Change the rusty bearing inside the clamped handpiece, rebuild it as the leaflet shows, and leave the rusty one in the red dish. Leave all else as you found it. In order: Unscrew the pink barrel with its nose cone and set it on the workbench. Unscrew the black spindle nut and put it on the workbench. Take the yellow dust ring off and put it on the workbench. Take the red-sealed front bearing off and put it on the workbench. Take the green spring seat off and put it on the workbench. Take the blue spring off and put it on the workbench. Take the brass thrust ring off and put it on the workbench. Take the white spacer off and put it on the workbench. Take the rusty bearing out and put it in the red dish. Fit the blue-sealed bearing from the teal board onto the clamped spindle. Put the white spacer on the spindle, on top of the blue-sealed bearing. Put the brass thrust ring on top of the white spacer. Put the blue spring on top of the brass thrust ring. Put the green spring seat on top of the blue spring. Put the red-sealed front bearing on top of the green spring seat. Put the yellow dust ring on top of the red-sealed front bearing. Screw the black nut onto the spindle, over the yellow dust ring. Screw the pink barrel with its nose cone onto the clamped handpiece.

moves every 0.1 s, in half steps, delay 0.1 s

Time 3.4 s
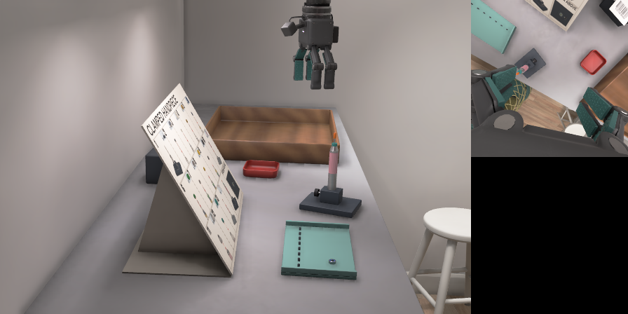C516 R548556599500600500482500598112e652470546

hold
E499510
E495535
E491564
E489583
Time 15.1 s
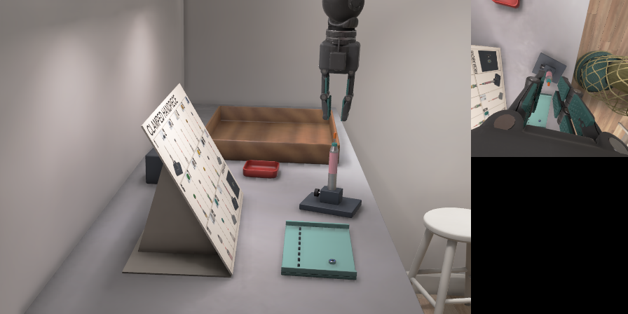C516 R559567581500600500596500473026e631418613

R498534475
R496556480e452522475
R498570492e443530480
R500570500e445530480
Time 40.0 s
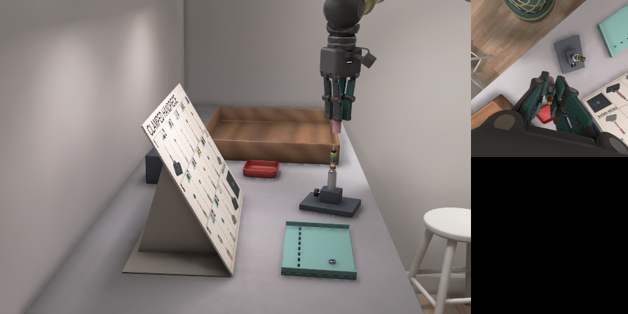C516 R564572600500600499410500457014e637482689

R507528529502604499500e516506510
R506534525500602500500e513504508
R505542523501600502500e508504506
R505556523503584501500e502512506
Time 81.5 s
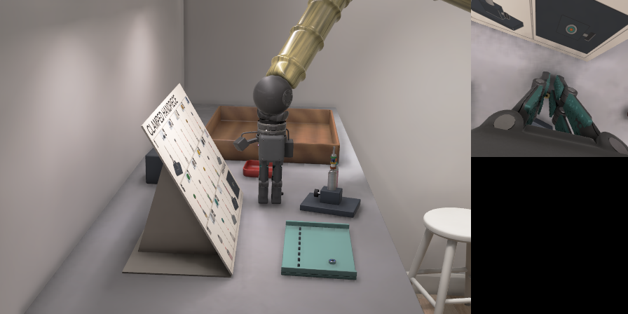C516 R525618585500600500504500600011e590481648

R499498498
hold
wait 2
R502500499500500500512
hold
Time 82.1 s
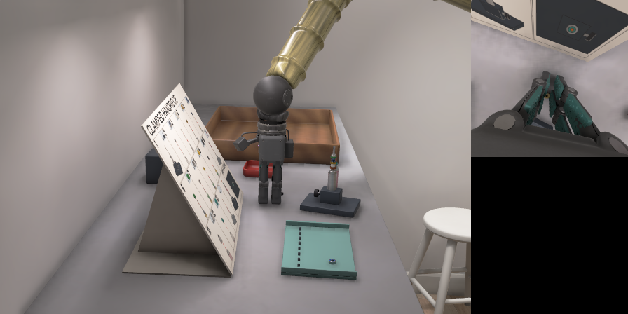C516 R525618585500600500504500600011e590481648

hold
hold
R499484498
R499460498
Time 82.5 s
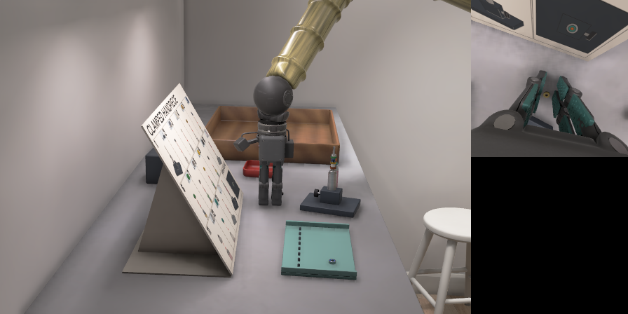C516 R525618585500600500504500600023e590481648

R504432499e526472517
R508410498e536464522
R511400496e543456522
R517398495e544456520
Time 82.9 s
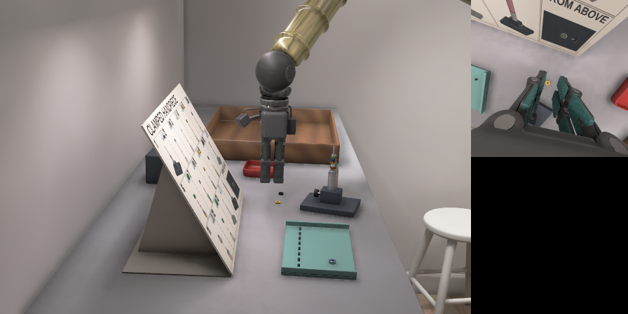C516 R526602585500600500504500600023e596475651

R529402493502506499500e548454518
R545408490502520499500e552450517
R563428488499532498500
R581456485499540498500
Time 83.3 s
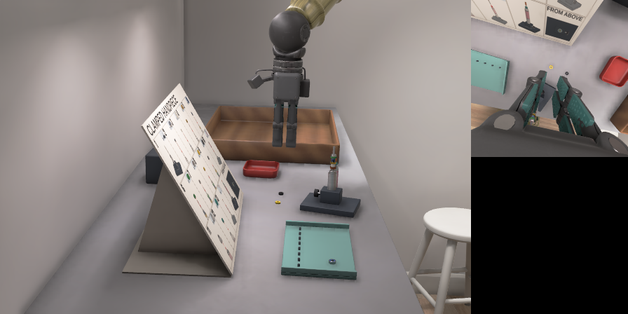C516 R532583584499600500511500599023e607464656

R586482485501540497500e541458504
R577496486501532497500e530470503
R559504488499522498500e519480500
R539510492e510490499
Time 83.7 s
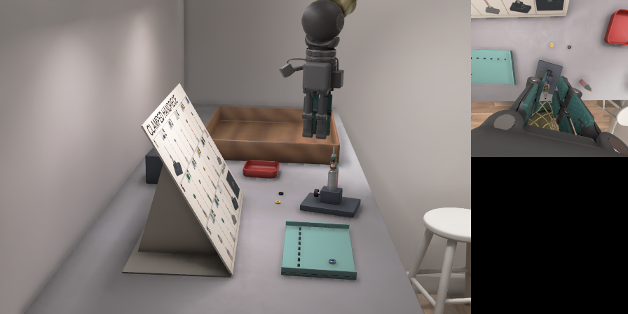C516 R551577580500600500539500592023e616455657

R522510495502504499500e501498497
R508506498e497500499
R501504497e497500499
Re498502501
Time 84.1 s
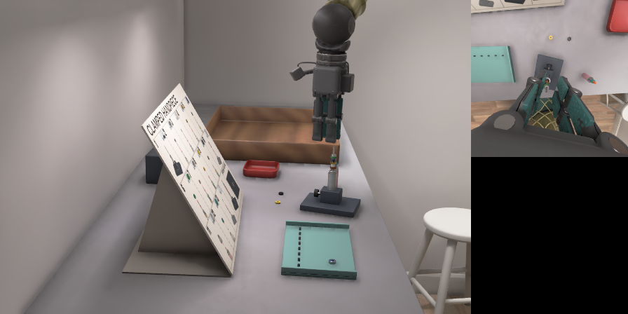C516 R555579580500600501542500591023e617454657

hold
hold
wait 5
R502518499
R501534497499500498500
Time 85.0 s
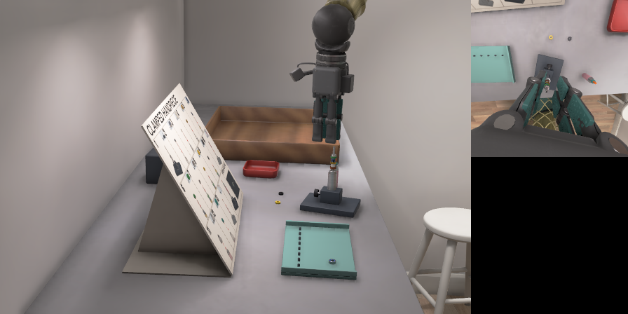C516 R555579580500600500542500591023e617454657

R501534497
R500526500
R502516499
hold
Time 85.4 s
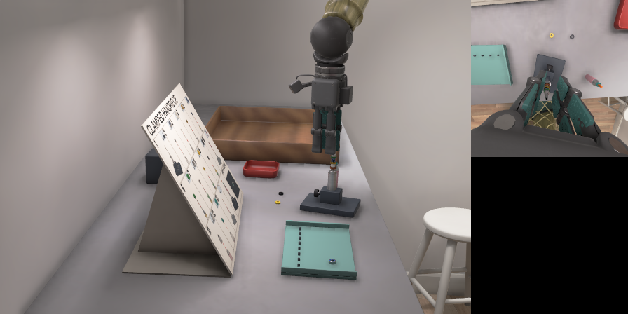C516 R555586579501600500542499591023e613456655

hold
R500500500500500500489
hold
hold
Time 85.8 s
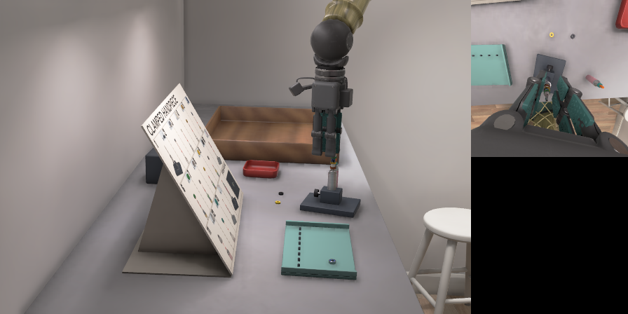C516 R555587579501600500542500591022e613456655

hold
hold
R501502497
hold
R500502500
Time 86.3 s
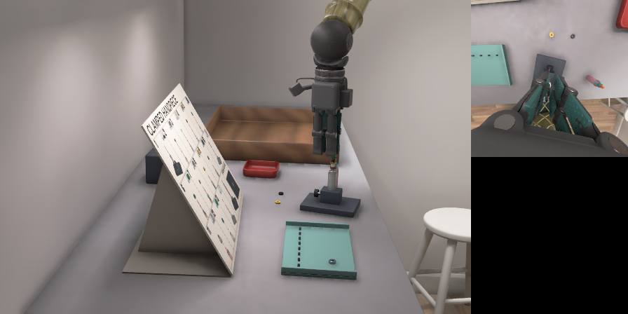C516 R555587579501600500542500591012e612456655

R500500500501500502497
hold
hold
hold
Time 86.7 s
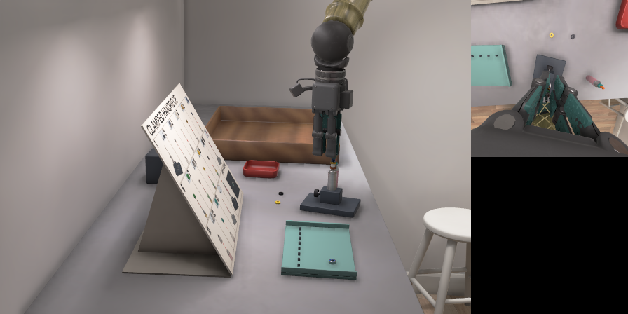C516 R555588579500600500542500591012e612456654

hold
hold
hold
R501500497500500500497
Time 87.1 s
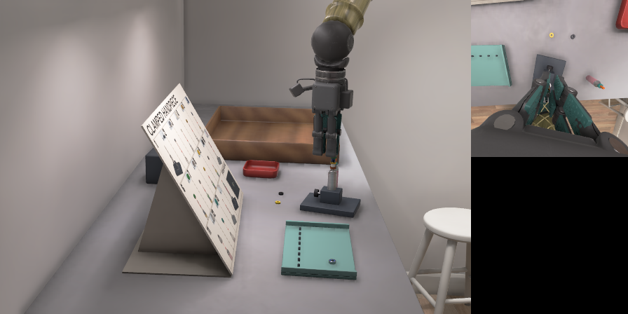C516 R555588579500600500542500591010e612456654

hold
hold
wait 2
R500488500
R502476499e513500515
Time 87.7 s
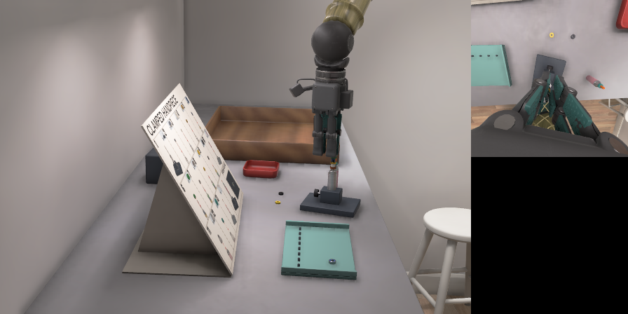C516 R555587579500600500542500591010e612456654

R502464499e519496515
R496460499
R473464496499496498500
R445474492499490498500
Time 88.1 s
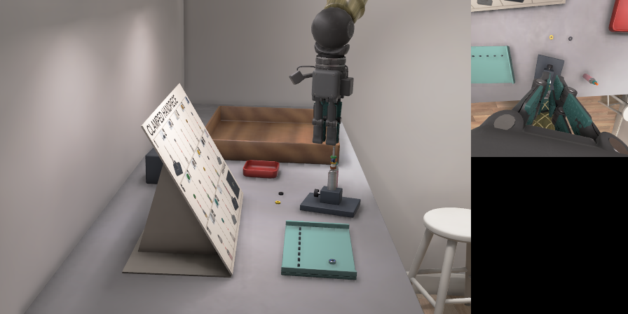C516 R554580579500600500542500591010e616454656

R419492490500478500500e461522483
R405508490500468500500e447536479
R413534490500464500500e437546474
R427560488500464500500e437550474
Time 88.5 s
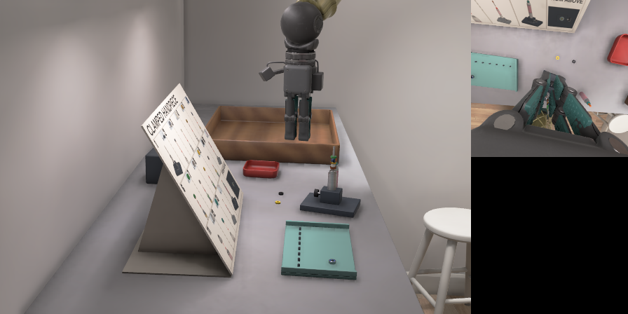C516 R538578578501600500528500596010e608459653

R446582490499470503500e442552474
R463594495499480503500e448550476
R479598498501490502500e456546480
R489594497501496502500e460544479
